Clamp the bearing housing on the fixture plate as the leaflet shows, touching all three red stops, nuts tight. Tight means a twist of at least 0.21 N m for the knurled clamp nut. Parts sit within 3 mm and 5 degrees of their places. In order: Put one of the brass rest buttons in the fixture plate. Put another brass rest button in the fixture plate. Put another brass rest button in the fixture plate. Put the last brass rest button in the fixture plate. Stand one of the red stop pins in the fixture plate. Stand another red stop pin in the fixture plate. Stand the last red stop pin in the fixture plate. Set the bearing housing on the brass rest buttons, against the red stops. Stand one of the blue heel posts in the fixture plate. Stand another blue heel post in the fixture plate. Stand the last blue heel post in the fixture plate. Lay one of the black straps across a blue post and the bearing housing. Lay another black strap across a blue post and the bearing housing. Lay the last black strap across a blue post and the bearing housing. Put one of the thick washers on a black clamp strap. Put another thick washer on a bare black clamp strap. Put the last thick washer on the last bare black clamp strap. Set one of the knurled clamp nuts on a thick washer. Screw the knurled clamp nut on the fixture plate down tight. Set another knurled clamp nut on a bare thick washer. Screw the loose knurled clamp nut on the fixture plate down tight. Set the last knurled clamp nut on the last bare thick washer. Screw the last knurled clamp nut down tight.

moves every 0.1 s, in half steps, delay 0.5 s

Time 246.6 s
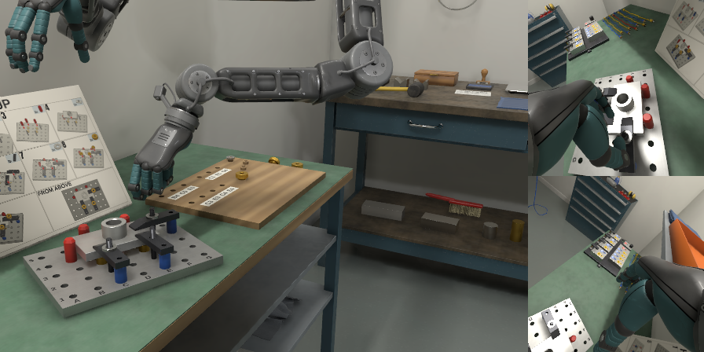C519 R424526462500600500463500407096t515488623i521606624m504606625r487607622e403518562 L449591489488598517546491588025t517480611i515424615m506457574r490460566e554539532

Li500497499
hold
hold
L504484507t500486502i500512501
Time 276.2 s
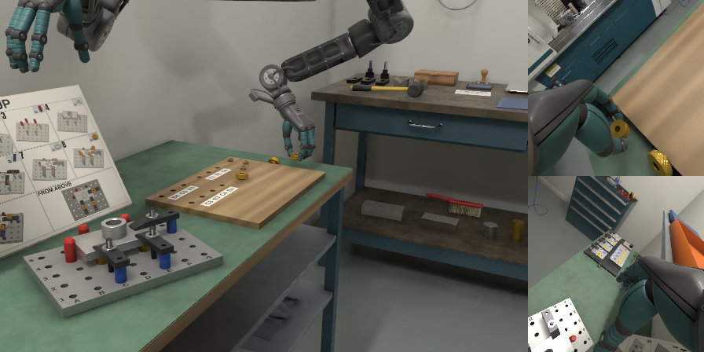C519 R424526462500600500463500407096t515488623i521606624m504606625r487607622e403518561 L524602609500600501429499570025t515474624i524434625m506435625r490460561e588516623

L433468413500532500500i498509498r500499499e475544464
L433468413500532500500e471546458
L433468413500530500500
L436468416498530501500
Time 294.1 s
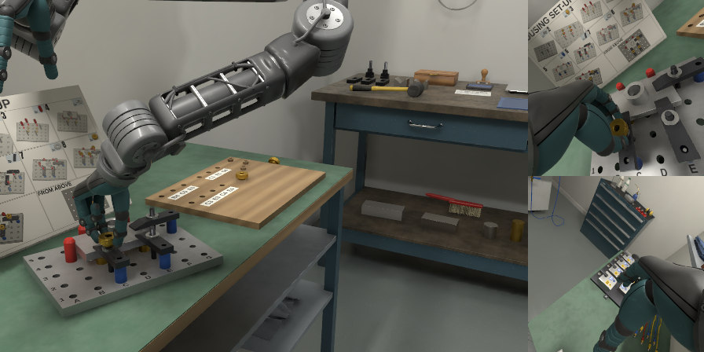C519 R429526417500600500478500403096t515488623i521606624m504606625r487607622e393518512 L437597456500600500576500435025t517472624i524431625m507432625r490458557e526518482

L499502504500414502500e539552558
L500502504500414500500t499502500i501501500m500499500r500500504
L500502502498416500500r500501506
L498502500498410500500t498502500m500499500r500501506
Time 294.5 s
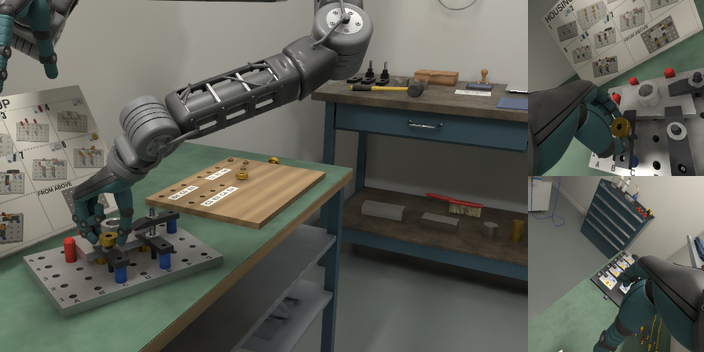C519 R429526417500600500478500402096t515488623i521606624m504606625r487607622e393518512 L437597455501600499595499470033t517476624i523427625m507429625r490459558e534520483

L498502502498402500500r500500504
L499502504500394498500t499495500i500504500m500505500r500500503
L498502502500390498500
L498502502498406498500i500504500m500505500
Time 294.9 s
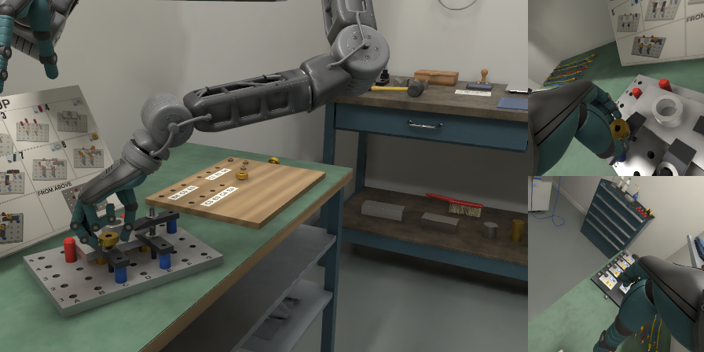C519 R429526417500600500478500402096t515488623i521606624m504606625r487607622e393518512 L437596455500600500595500531034t517477624i523427625m507428625r490459560e543529493

L500500502498448498500t500499500i499500500m499500500
Lt501494499i499502500m500502499r500499499
L502502500t501489497i499504499m500505498r500500497
Lt500493498i500502499m500502499
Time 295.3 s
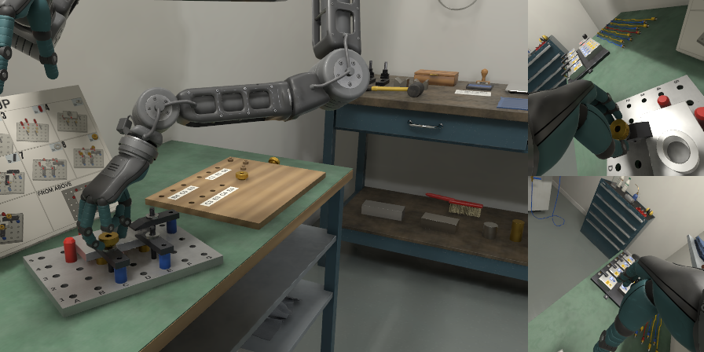C519 R429526417500600500478500403096t515488623i521606624m504606625r487607622e393518512 L437596455499600501552500586031t515476624i524430625m507430625r490460565e537540508

Lt500491498i500505499m500504499r500500497
Lt501490498r500500497
hold
L500500500500508500500m500504499r500500497
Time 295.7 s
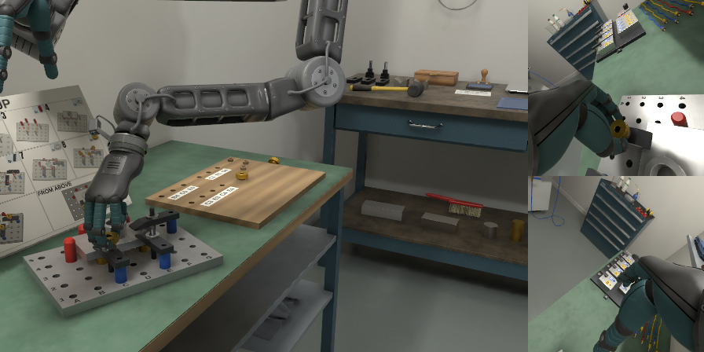C519 R429526417500600500478500403096t515488623i521606624m504606625r487607622e393518512 L437596455499600500521500598027t515474624i523432625m506433625r490460565e527544517

L500500498500544500500r500499497
L500500498502586500500e570480443
L500500496502604500500t500489498i499505499m500505499r500499497
L500500496502604502500t500487497i499506499r500499498
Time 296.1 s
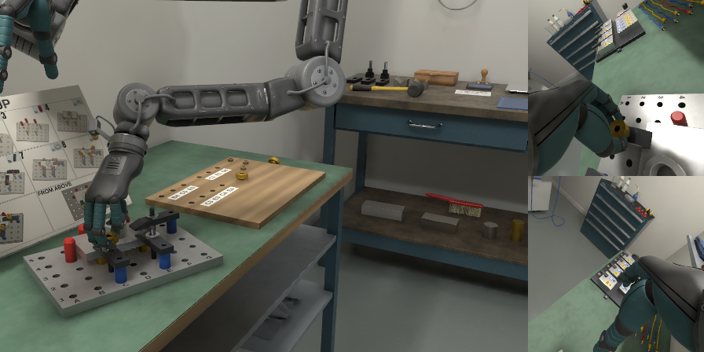C519 R429526417500600500478500402096t515488623i521606624m504606625r487607622e393518512 L437596455500600500521500598025t515473624i524433625m506433625r490460561e527544517

L500498498502598502500t500485496i499507498m500505498
L501498496502592502500t500486496i499506498r500499499
L501498496502586502500t500489497i500504499m500504499r500499499
L501498496500584502500t499490498r500499499
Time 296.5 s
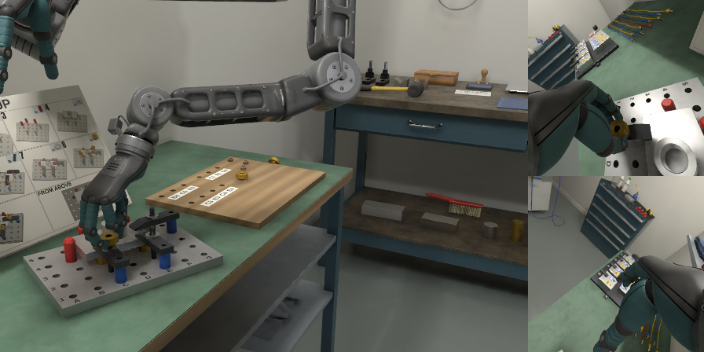C519 R429526417500600500478500403096t515488623i521606624m504606625r487607622e393518512 L437596455501600500558500581025t516473624i524433625m506434625r490459558e534542511

L500498496500584500500t499489497i499506499e464456450
L500498496502588500500m500505498
L500498496502596500500t498491497e419464468
L500496498502596502500t498494499i499505499m500504499
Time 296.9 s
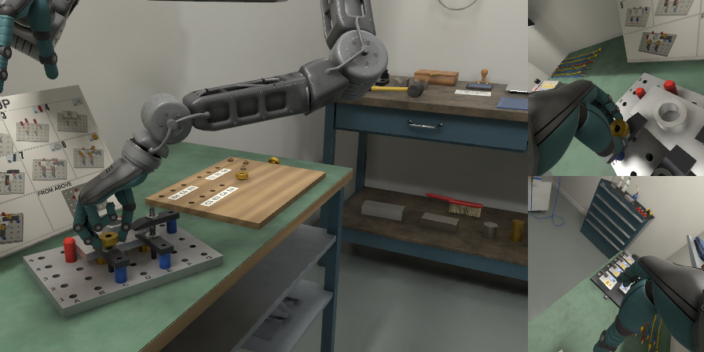C519 R429526417500600500478500403096t515488623i521606624m504606625r487607622e393518512 L437597456501600500597499526024t516473624i524433625m506434625r490458556e543532495

L500496498502562500500t499498500i500502500m500501500
L500496498500516500500t500501500i500499500m500499500
L502498498500460498500t500503500i500497500m500497500
L502500500500420498500t500505500i500495500m500495500
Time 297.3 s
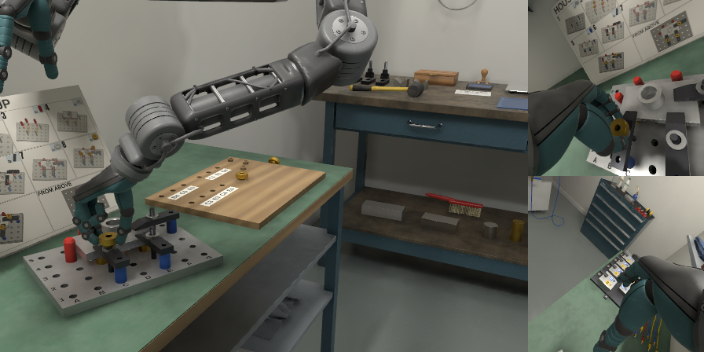C519 R429526417500600500478500403096t515488623i521606624m504606625r487607622e393518512 L437597455500600500590500456024t517472624i524432625m506433625r490457555e532521484

L502502502500408500500m500496500e582536530
L500502504500412502500
L498502502500416502500i500501500r500502504e547534537
L498500500498418500500t499501500r500501505
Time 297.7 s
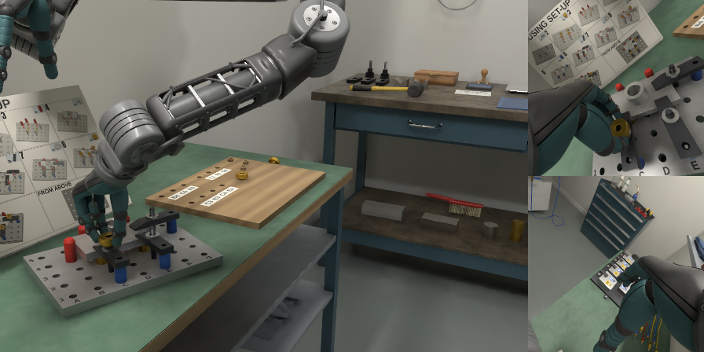C519 R429526417500600500478500402096t515488623i521606624m504606625r487607622e393518512 L437596455500600500578500438027t517473624i524430626m506432626r490457555e524519482

L500500502498418500500t499501500r500500507
L499502504500416500500r500501506
L498502502500408500500t499501500r500501505
L498502502498398500500t499495500i500506500m500505500
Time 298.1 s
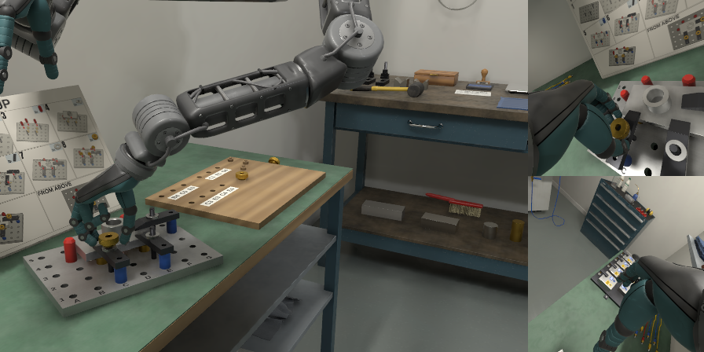C519 R429526417500600500478500402096t515488623i521606624m504606625r487607622e393518512 L437597455500600500600500496036t516478624i524426626m506428625r490457556e539525487

L498502502498390498500r500501502
L500502502498394498500t500495500m500505500
L500500500498432498500t500497499i499503499m500502499
L500502500500482498500t502491498i499505499m500503499r500500498
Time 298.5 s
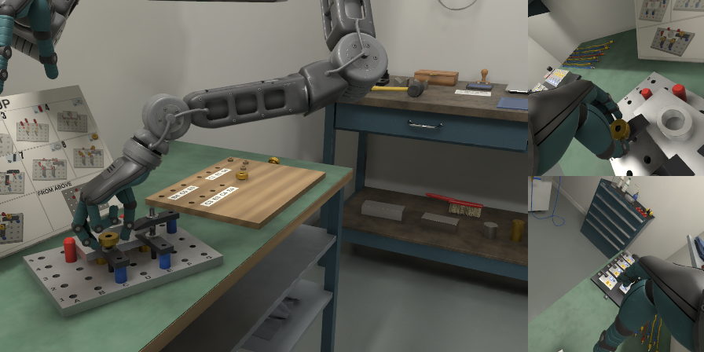C519 R429526417500600500478500402096t515488623i521606624m504606625r487607622e393518512 L437597455500600501584500554036t516479624i524427626m506428625r490459564e543533497

L502502498500544498500t502485496i499507498m500506497r500500497
L502500498500588498500t501489498i500505499m500504499e570476443
L504500498500604500500t501488497i499505498m500504498r500500497
L501498496502604500500t500486496i499507498m500505498r500500497
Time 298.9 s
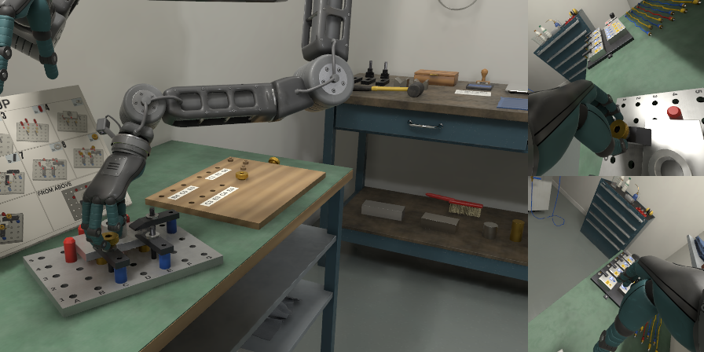C519 R429526417500600500478500403096t515488623i521606624m504606625r487607622e393518512 L437596455499600500527500596028t514475625i524433626m506432626r490460566e531543513

L500498496502598500500
L501498494502590500500i499508498r500499497
L501498494502586502500
L501496494502584502500r500499497
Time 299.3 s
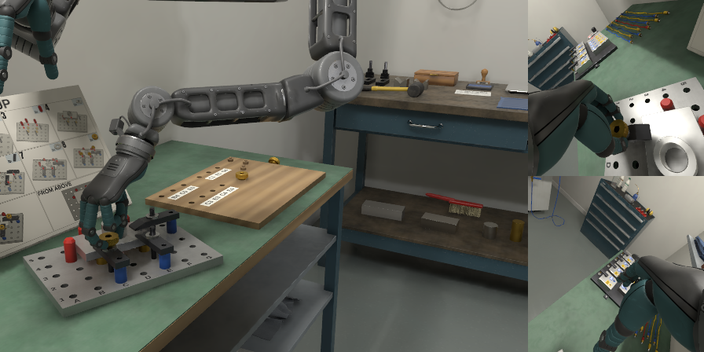C519 R429526417500600500478500402096t515488623i521606624m504606625r487607622e393518512 L437596455500600499559500580025t516474624i524433626m506433625r490460563e535541510

L501496494502584500500e462458454
L499496494500586500500
L499496494500592500500t498487497r500499498e424466469
L500496496502594500500t498490498i499507499r500499499
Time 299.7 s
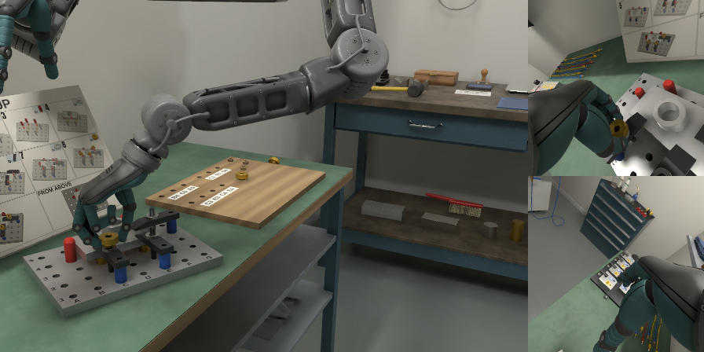C519 R429526417500600500478500403096t515488623i521606624m504606625r487607622e393518512 L437597456500600500598500517025t516473624i524433625m507433624r490459559e543528491

L500494496502564500500t500496499i500503499m500502499
L500494496502520502500t500501500i500499500m500499500r500501501
L502498498500466500500t501503500i500497500m500497500
L502500498500422498500t500504500i500497500m500496500
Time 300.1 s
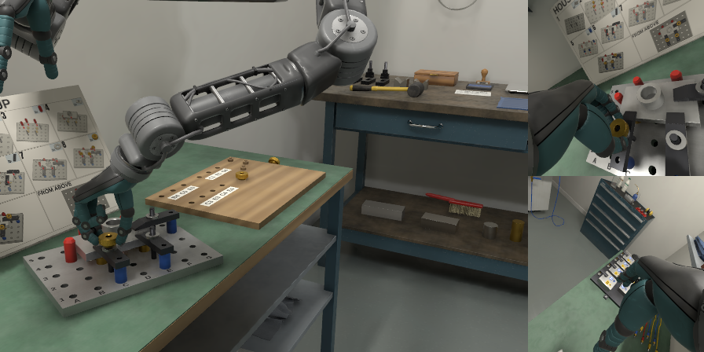C519 R429526417500600500478500403096t515488623i521606624m504606625r487607622e393518512 L437597456500600500594500465025t516473624i524432625m507433625r490459557e536523485

L504502501500406500500e586534526
L502500502500412502500t500502500e569536534
L498500502500416502500
L498500502498418500500i500499500r500500502
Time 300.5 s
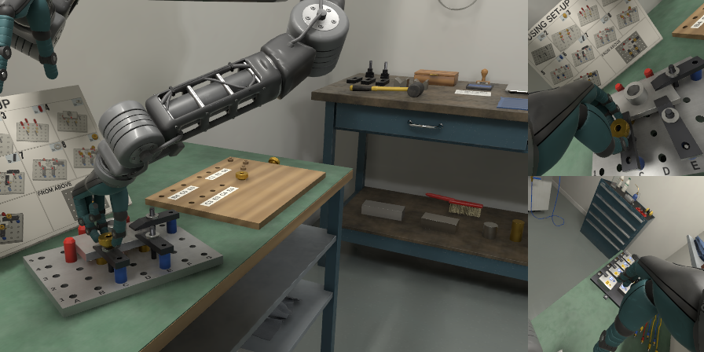C519 R429526417500600500478500402096t515488623i521606624m504606625r487607622e393518512 L437597455500600500578501437027t516474624i524431626m507432625r490458557e524519482

L498502502498418500500t500501500r500501505
L499502504500416500500t499502500m500499500r500501506
L498502502500408500500r500500506
L500502502498400500500t499496501i499506500m500504501r500500504
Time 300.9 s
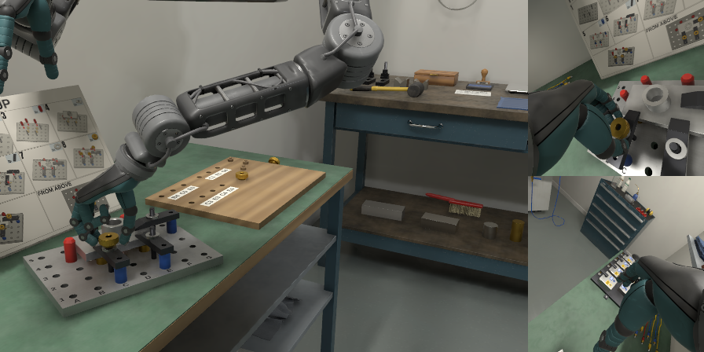C519 R429526417500600500478500402096t515488623i521606624m504606625r487607622e393518512 L437597455500600500600500495034t516477624i524428626m507428625r490459557e539525487

L500502502498392498500m500504501
L498502502498392498500t500496500m500504500
L498502500498424498500t500497499i500503499
Lt501492498i500505499m499503499r500500499
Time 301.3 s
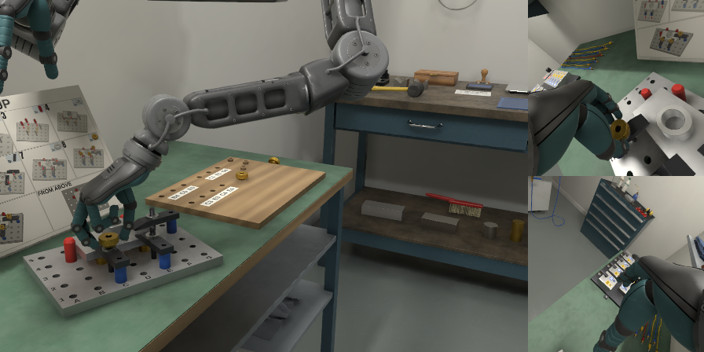C519 R429526417500600500478500402096t515488623i521606624m504606625r487607622e393518512 L437596455500600500585500552036t516478624i524427626m507428625r490460563e543532496

Lt501487497i499507498m499506498r500500497
L502500500t501486497
L502500500t501485496i499507498m500505498r500500497
Lr500500497
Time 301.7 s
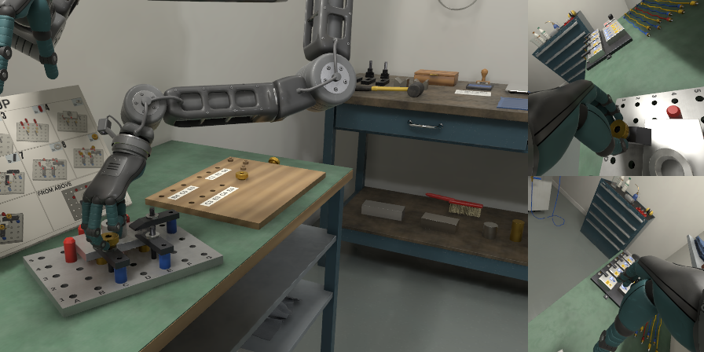C519 R429526417500600500478500403096t515488623i521606624m504606625r487607622e393518512 L437596455499600500527500596028t515475625i523432626m507432625r490460566e532542512

L502500500502508500500t501487496
L502500498502544500500t501488497r500499497
L501500496502586500500e568476447
L503500496500604500500t501487497r500499497
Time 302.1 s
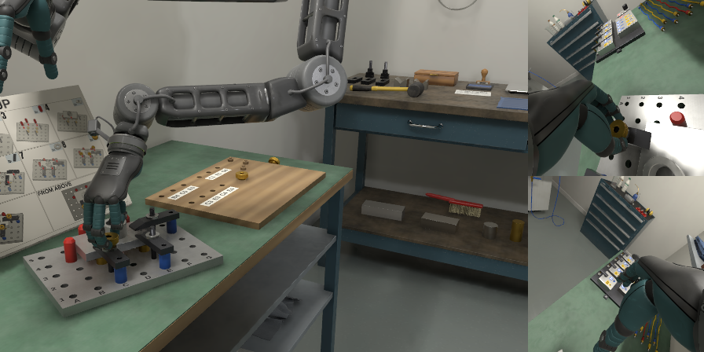C519 R429526417500600500478500403096t515488623i521606624m504606625r487607622e393518512 L437596455500600499521501598025t515473624i524434625m506433625r490460563e528543514

L501498496500604502500
L502498498502596502500t498486496r500499498
L501498496502588500500
L501498496502584500500
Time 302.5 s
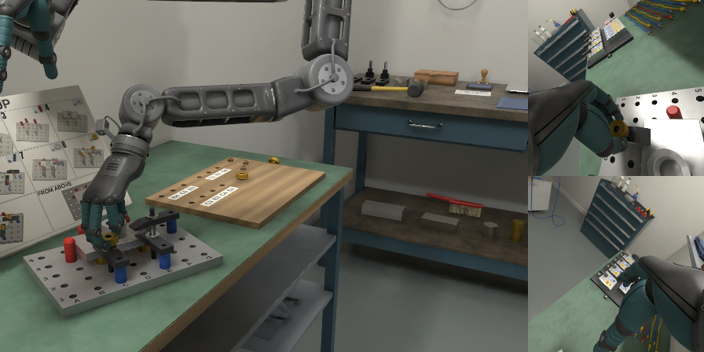C519 R429526417500600500478500403096t515488623i521606624m504606625r487607622e393518512 L437597455500600500541500591024t516473624i524434625m506434624r490459559e531543513

L501498494502582502500r500499499
L501498494502582502500e466456452
L501496494500584500500
L499496494500590500500t497488497i498509498
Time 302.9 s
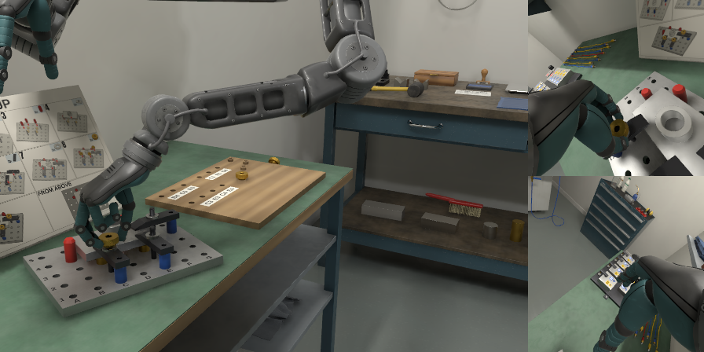C519 R429526417500600500478500403096t515488623i521606624m504606625r487607622e393518512 L437597456501600500594499534024t517473624i524433625m506434624r490458557e543531494

L500496496502596500500t497490497e408468477
L500496496502570500500t499495499i499504499m500502499
L500496496500530500500t501500500i500499500m500499500
L500496498500478500500t501503500i500497500m500498500
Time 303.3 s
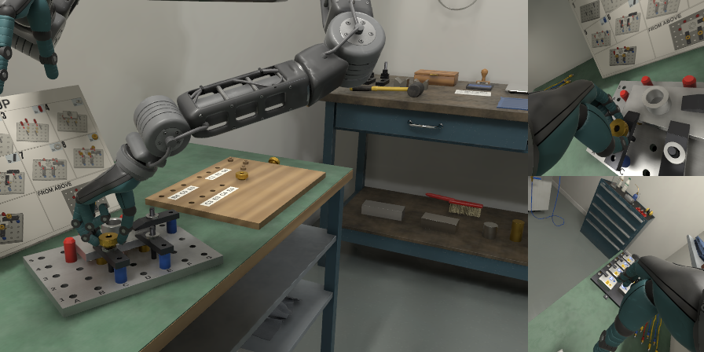C519 R429526417500600500478500403096t515488623i521606624m504606625r487607622e393518512 L437597456500600500599500483024t517472624i524433625m506433624r490457556e540524486

L500498496500436500500t500505500i500496500m500496500
L502500500500412500500t500504500
L502502504500410500500m500498500e573536533
L499502506500414502500e553552554
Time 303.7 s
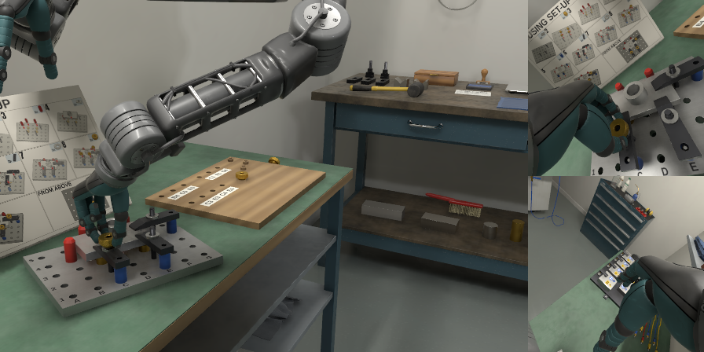C519 R429526417500600500478500403096t515488623i521606624m504606625r487607622e393518512 L437597455500600500576500435025t516472624i524432626m506432625r490457556e525518482

L499504504500416500500t500501500r500501503e536554560
L500502502498416500500t499502500m500499500r500501505
L500500500498414500500r500501505
L498502502498408500500r500501506
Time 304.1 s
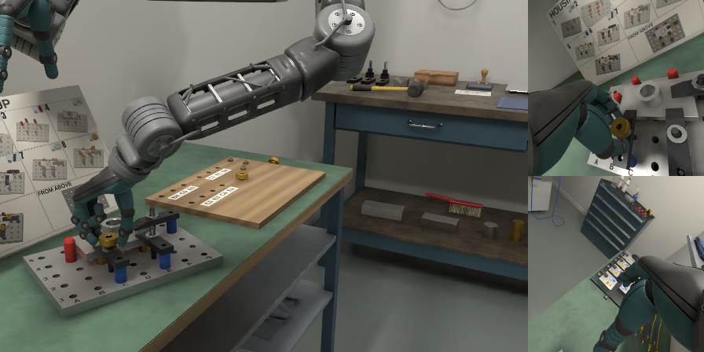C519 R429526417500600500478500402096t515488623i521606624m504606625r487607622e393518512 L437597455501600500597499475034t516477624i524427626m506428625r490457556e535521483

L497502504500400500500t499499501i500504500m500501501r500502506
L499502504500392500500t499496501i500507500m500504501
L498502502498388498500
L498502502498418498500t500499500i500502500m500501500
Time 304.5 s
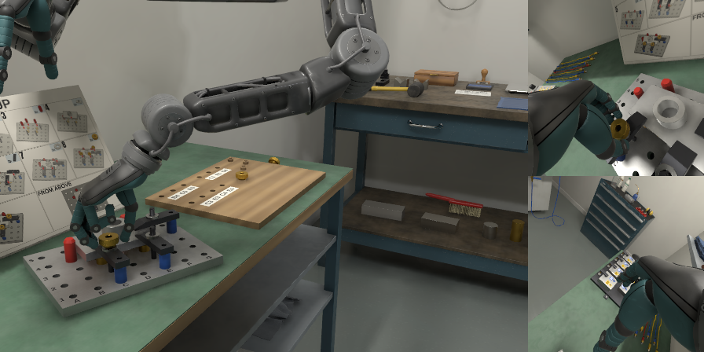C519 R429526417500600500478500403096t515488623i521606624m504606625r487607622e393518512 L437597455500600500594500535035t516478624i524427626m506428625r490458559e543531494

L498502502498466498500t501494499i499504499m500503499r500500499
L504502500500526496500t501487497i499506498m500507498r500500497
L504502500502578498500t501484496i499509498m500508498e564480450
L502500498502604500500m500506498r500500497
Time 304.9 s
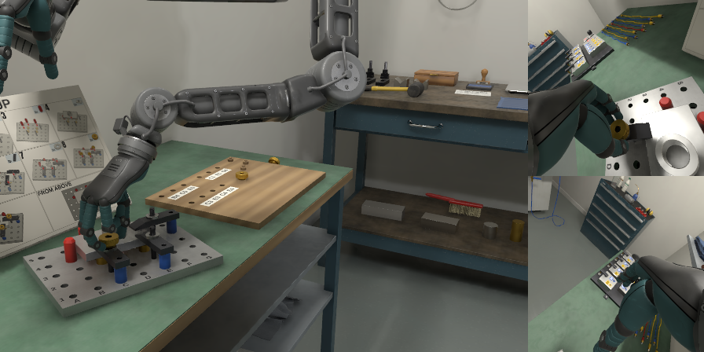C519 R429526417500600500478500403096t515488623i521606624m504606625r487607622e393518512 L437596455499600501547500588031t515477625i524432626m506430626r490460566e536541510

L503500496500606500500t500488497r500500497
L501500496500600500500t499490497i499506498m500504498
L501498496502592500500t499492498i499505499m500502499r500500497
L503498496502588500500t499495499i499503499m500501500r500499497
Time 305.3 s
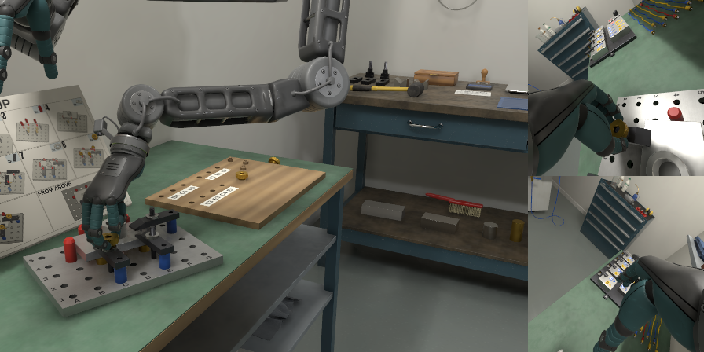C519 R429526417500600500478500403096t515488623i521606624m504606625r487607622e393518512 L437597455500600500546500589025t516473624i524434625m506433625r490460564e533543513

L503498494502586500500t498494499i499505499r500499498
L501498494502586500500r500499499
L501498494502588500500i499505499m500503499r500498499e446462458
L501498496502594502500t498496499r500499500
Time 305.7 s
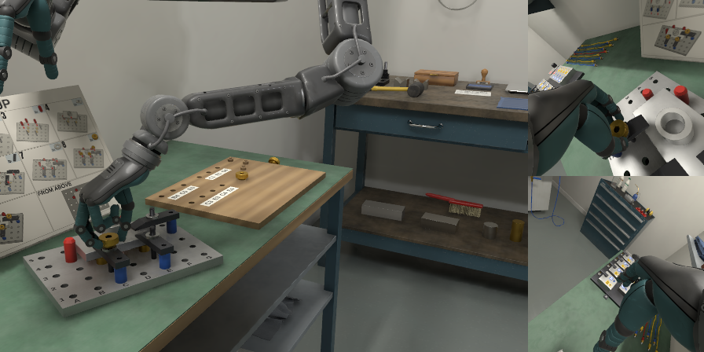C519 R429526417500600500478500403096t515488623i521606624m504606625r487607622e393518512 L437597456500600499593500537025t516474624i524434626m506433625r490460560e543533496

L501496496502598502500t498497499i499504499m500502499e408462471
L500496496502570502500t499499500i500502500m500501500
L500496496500528500500t501501500i500499500m500499500r500501500
L502498498500472498500t501503500i500498500m500497500
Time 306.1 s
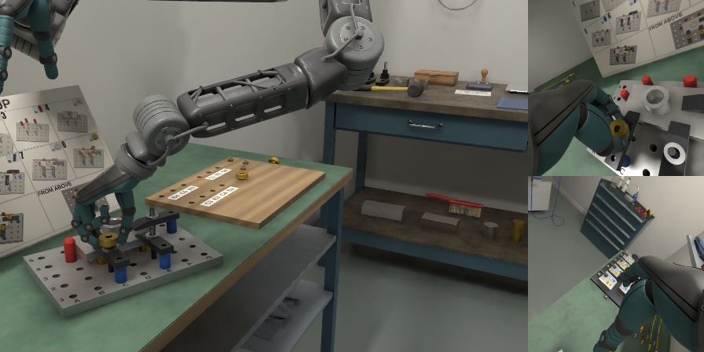C519 R429526417500600500478500403096t515488623i521606624m504606625r487607622e393518512 L437597456501600500599499484025t516473624i524433626m506432625r490459558e539526488

L502500498500426498500t501505500i500496499m500495500
L502502502500408500500t500505500i499495499r500501503e586538530
L500502502500410502500t499503500r500501505e569540540
L498500502500416502500i499499500r500501506
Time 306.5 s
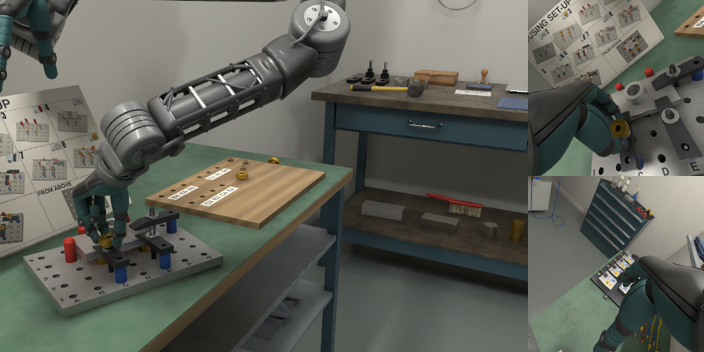C519 R429526417500600500478500403096t515488623i521606624m504606625r487607622e393518512 L437597455499600500576501435027t515474624i525431626m506432626r490458558e524519482

L498500500498418500500i500501500
L500500502498418500500r500500503e520540548
L499502504500416500500
L499502504500408500500
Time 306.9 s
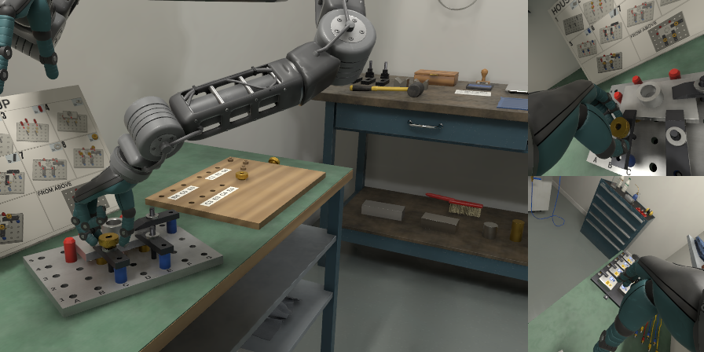C519 R429526417500600500478500402096t515488623i521606624m504606625r487607622e393518512 L437597455501600500598499478036t516478624i524427625m506427626r490460560e535523485

L498502502498400500500t500496500i500504500m500504500
L498502502498392500500t500495500i500505500m500506500
L498502502498390498500i500505500
L500502502498422498500i500501500m500501500
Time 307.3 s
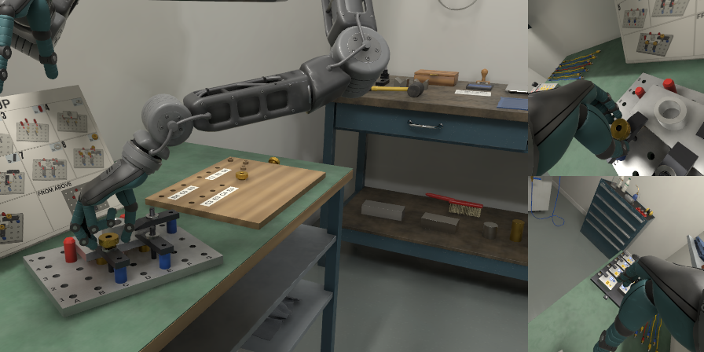C519 R429526417500600500478500402096t515488623i521606624m504606625r487607622e393518512 L437597455500600500593500537037t515479624i524427625m506427626r490460565e543530493

L500502502498466498500t500494498i499503499m500502498r500500499
L504502500500492498500t501488497i499505499m500506498r500500497
Lt501485496i499507498m500507497
Lr500500497
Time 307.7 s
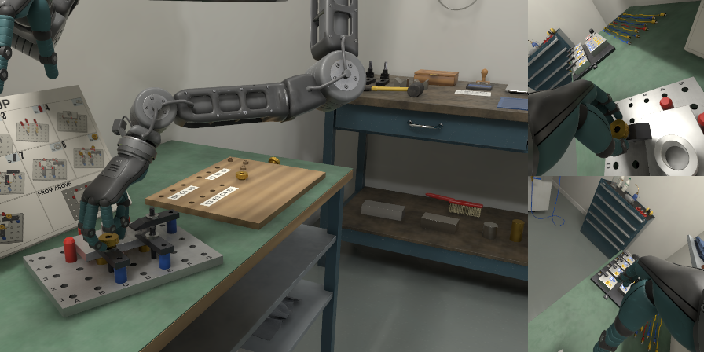C519 R429526417500600500478500402096t515488623i521606624m504606625r487607622e393518512 L437597455499600500545500589029t515475624i524431625m506431626r490460566e536541510

L500500498500502498500t501486497i499507499m500507498r500500497
L500500498500506498500
L500500498502540500500r500499497e537492473
L502500498502582500500t500485496m500506498r500499497
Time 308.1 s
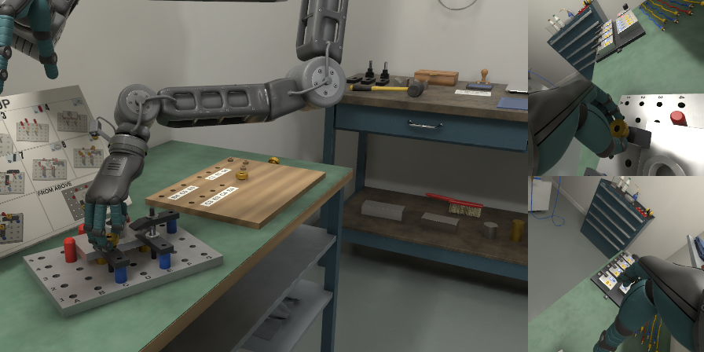C519 R429526417500600500478500403096t515488623i521606624m504606625r487607622e393518512 L437597455499600500521501598025t515473624i524433625m506433625r490460563e527544517

L502500498500604500500t500486496i500505498m500505498
L502500498500604502500t500488497m500504499r500499498e562450418
L502498498502598502500t499489497i500504499r500499498
L501498496502592500500t500487497i499505499
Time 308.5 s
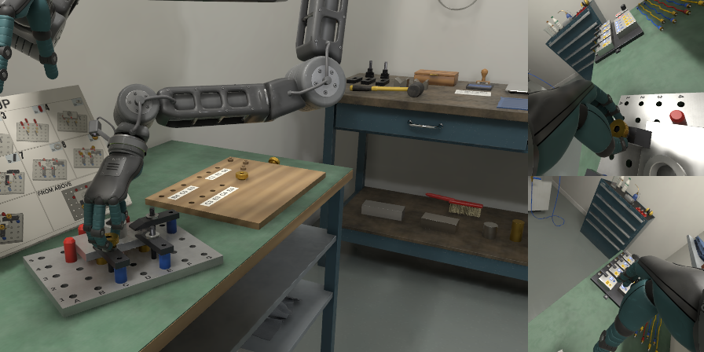C519 R429526417500600500478500402096t515488623i521606624m504606625r487607622e393518512 L437597455500600500525500597025t515473624i523433625m506433625r490460560e527544516

L500498496502586500500t499486496i499507498m500506498r500499499
L500498496502584500500t499485496i499508498m500507498r500499499
L500498496502584502500
L500498496502584500500i499509498
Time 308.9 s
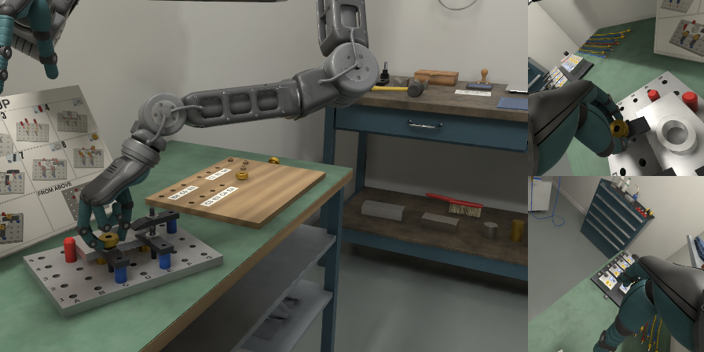C519 R429526417500600500478500402096t515488623i521606624m504606625r487607622e393518512 L437597456500600499582500557025t516473624i524433625m506433625r490459557e541537503

L500498498502590500500e430470470
L500496498502596500500t499488497i499508498
L500496498502570502500t500495499i499504499m500503499
Lt500501500i500499500m500500499
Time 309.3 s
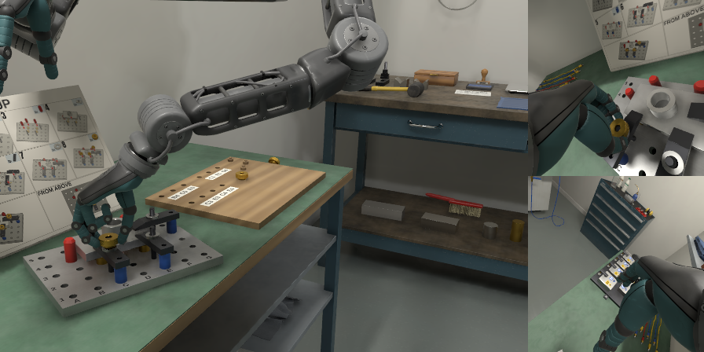C519 R429526417500600500478500403096t515488623i521606624m504606625r487607622e393518512 L437597456501600499600499498025t516473624i524432625m506433625r490457556e541526489

L502498500500476498500t500503500i500497500m500497500
L502500498500430498500t500504500i500496500m500496500
L504502501500408500500t500504500m500496500e588530523
L502502504500410500500i500498500e571534534
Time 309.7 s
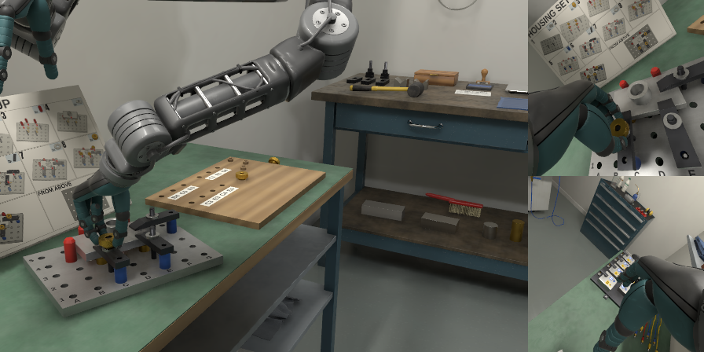C519 R429526417500600500478500403096t515488623i521606624m504606625r487607622e393518512 L437597455500600500579500439025t516472624i524432625m507433625r490457555e528520483

L498500502500416500500
L496500502498418502500t500501500i499500500m500499500r500502504
L498500502498418502500t500501500r500503506
L500502504500418500500t500502500r500503507
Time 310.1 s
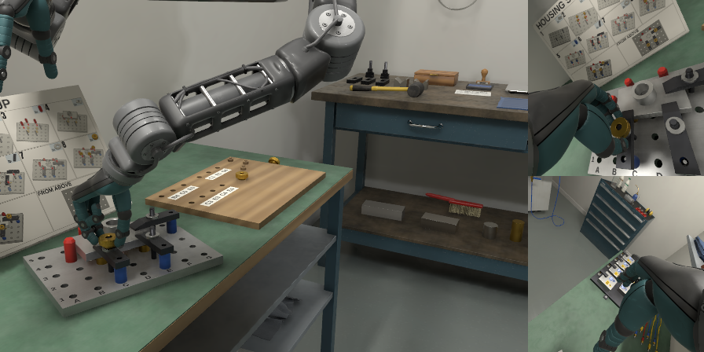C519 R429526417500600500478500402096t515488623i521606624m504606625r487607622e393518512 L438597455501600500595499469033t516476624i524427626m507429625r490457555e535522485

L498502502500410500500r500501506
L498502502498400500500t500498500i500503500m500502500r500500505
L498502502498392498500t500496500i500505500m500505500
L498502502498390498500i500505500
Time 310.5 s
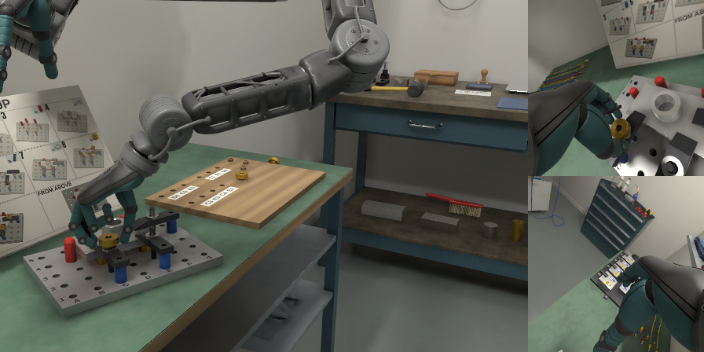C519 R429526417500600500478500403096t515488623i521606624m504606625r487607622e393518512 L437597455500600500598500521035t515478624i524427626m507427625r490458557e542527490

L498500500498418498500t499497500i500504500m500505500
L500502502498464498500t499500500i500501500m500501500
L504502498500526498500t500495499i500503499m500502499r500500499
L504502498502578498500t501490498i500505499m499504498r500500497
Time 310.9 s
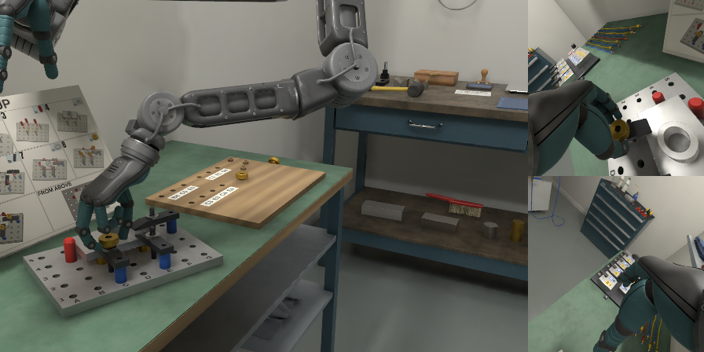C519 R429526417500600500478500403096t515488623i521606624m504606625r487607622e393518512 L437597455499600500563500577034t515478624i523428626m507428625r490460565e540537503

L504500498502602500500t501487497i499506498m499506498e576466428
L502498498500606500500t500487497i499506498r500500497
L501498496502600500500r500500497
L501498496502592502500t499487496i499508498m500506498
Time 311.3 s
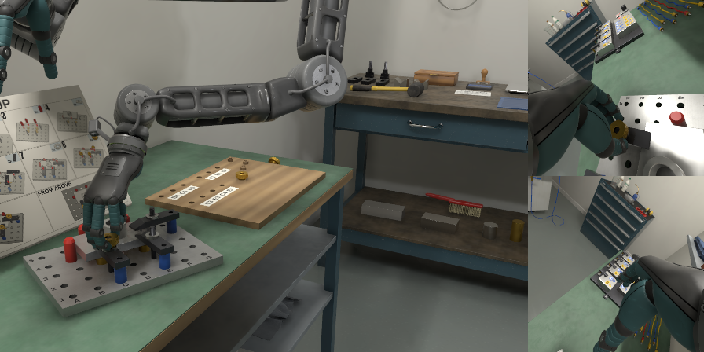C519 R429526417500600500478500403096t515488623i521606624m504606625r487607622e393518512 L437597455499600500524501597028t515476624i523432626m507432625r490460566e528543515

L501496494502586502500r500500497
L501496494502582500500r500499497
L501496494502582500500i499509498
L501496494500582500500e451466464
